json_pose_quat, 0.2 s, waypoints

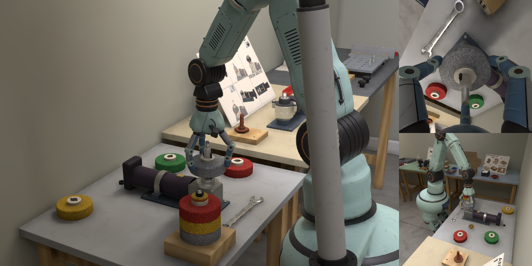R 336 -99 145, 0 1 -100, 98 21 1, 93, tips 0 -55 147, 47 27 147, -46 26 147. Base. Camera -313 1078 747, 46 -81 -36, -87 -49 -2
{"arm": {"position": [0.336, -0.099, 0.145], "rotation": [0.000, -0.629, -0.778, -0.004], "gripper": 0.093, "thumb": [0.000, -0.055, 0.147], "index": [0.047, 0.027, 0.147], "middle": [-0.046, 0.026, 0.147]}, "base": [0.000, 0.000, 0.000]}

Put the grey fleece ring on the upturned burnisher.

{"arm": {"position": [0.337, -0.100, 0.114], "rotation": [-0.001, -0.629, -0.778, -0.004], "gripper": 0.079, "thumb": [0.000, -0.032, 0.144], "index": [0.016, 0.012, 0.141], "middle": [-0.016, 0.009, 0.140]}, "base": [0.000, 0.000, 0.001]}
